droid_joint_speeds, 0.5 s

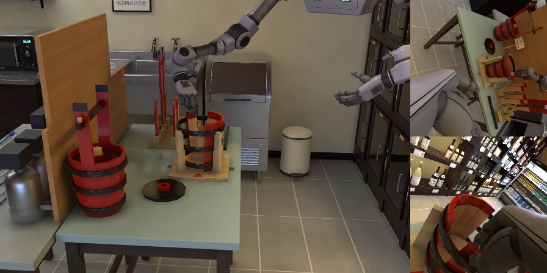R joints 29 26 53 67 -77 -85, 541 -387 214, 7 11 -99, 47 87 13, 3, tips 15 37 124, 21 56 125, 5 55 124, -12 43 55, -28 40 51. L joints -28 40 128 90 -60 55, 278 163 363, -30 -95 -8, -72 17 67, 96, tips 15 12 123, 26 -105 124, 5 -106 125, -16 -106 122, -40 -102 103. Torso joints 786. Base. Camera 1922 710 795, -75 -56 -37, -60 80 0

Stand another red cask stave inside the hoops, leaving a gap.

[-0.02, 0.02, 0.03, 0.01, -0.01, 0.01, 0.92, -0.008, -0.057, 0.024, 0.003, 0.037, 0.016, 0.000, 0.033, 0.017, 0.000, 0.000, 0.000, 0.000, 0.000, 0.000, 0.00, 0.00, 0.00, 0.00, 0.00, 0.00, 0.00, 0.000, 0.000, 0.000, 0.000, 0.000, 0.000, 0.000, 0.000, 0.000, 0.000, 0.000, 0.000, 0.000, 0.000, 0.000, 0.000, 0.000, 0.000, 0.000]
